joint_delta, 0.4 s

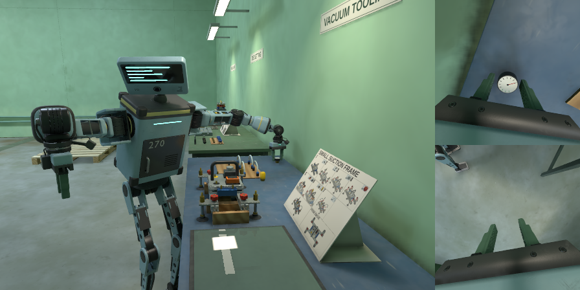R joints 120 60 -87 51 86 -103 85, 522 -607 232, -1 0 -100, 100 -8 -1, 46. L joints 92 88 -97 47 -73 72 -66, 279 806 28, 1 -1 -100, -38 -92 0, 54. Torso joints 461. Base. Camera 1396 -797 529, -72 66 -20, 68 73 -1

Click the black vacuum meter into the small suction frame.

L498499499500502498499460
